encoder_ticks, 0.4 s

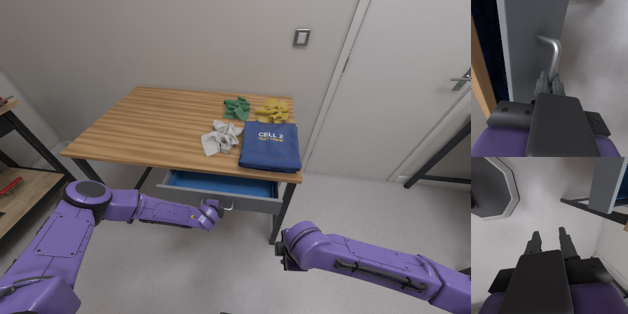R joints 52 49 103 138 -95 -114 25, 352 -110 888, 24 3 -97, 97 10 24, 38. L joints 75 34 57 94 -147 -58 32, 558 155 735, 65 0 -76, -76 0 -65, 12. Torso joints 779. Base. Head 8 45. Camera 133 11 1498, 70 10 -71, 14 -99 0
2636,2604,3218,3613,962,752,2331,38,2901,2431,2699,3114,377,1387,2407,12,779,0,0,2048,2138,2560

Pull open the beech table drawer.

2635,2604,3216,3615,961,750,2334,38,2887,2482,2685,3230,339,1304,2473,6,780,0,0,2048,2138,2560
